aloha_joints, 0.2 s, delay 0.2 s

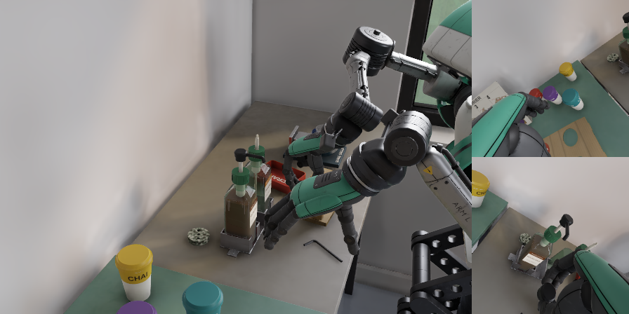R joints 122 -5 -90 94 75 -102 112, 434 144 191, 0 0 -100, 95 -30 0, 19, tips 15 27 124, 24 62 126, 6 61 125, -10 42 56, -22 42 51. L joints -47 74 105 114 95 -97 9, 362 474 316, 0 0 -100, -100 0 0, 96, tips 15 12 123, 21 -106 124, 4 -106 125, -13 -107 122, -28 -104 102. Torso joints 170. Base. Camera 294 1093 818, 25 -83 -51, -96 -29 0
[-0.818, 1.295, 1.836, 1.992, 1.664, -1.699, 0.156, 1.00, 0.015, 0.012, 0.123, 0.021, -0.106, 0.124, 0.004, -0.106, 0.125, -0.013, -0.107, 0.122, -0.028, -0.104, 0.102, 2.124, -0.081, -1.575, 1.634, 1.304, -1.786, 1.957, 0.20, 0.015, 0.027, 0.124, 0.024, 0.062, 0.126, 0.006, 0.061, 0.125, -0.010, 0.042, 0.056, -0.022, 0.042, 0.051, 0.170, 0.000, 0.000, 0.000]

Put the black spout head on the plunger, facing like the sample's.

[-0.817, 1.296, 1.838, 1.991, 1.665, -1.701, 0.156, 1.00, 0.015, 0.012, 0.123, 0.021, -0.106, 0.124, 0.004, -0.106, 0.125, -0.013, -0.107, 0.122, -0.028, -0.104, 0.102, 2.221, -0.080, -1.607, 1.466, 1.433, -1.878, 2.040, 0.05, 0.017, 0.042, 0.120, 0.023, 0.054, 0.123, 0.005, 0.055, 0.123, -0.010, 0.042, 0.056, -0.021, 0.042, 0.051, 0.169, 0.000, 0.000, 0.000]
